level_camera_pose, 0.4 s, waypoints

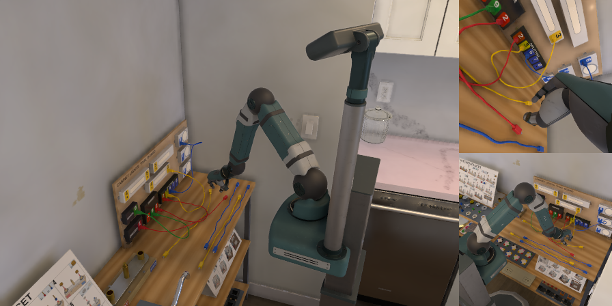R -57 1002 1548, 7 94 33, -85 -12 52, 15, tips 15 26 125, 15 68 125, 6 43 74. Camera 1940, 0 47 89, 100 0 0
R486750637507594533415488552015t500500500i500500500m500500500

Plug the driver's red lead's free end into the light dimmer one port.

R496759647517583553408495538015
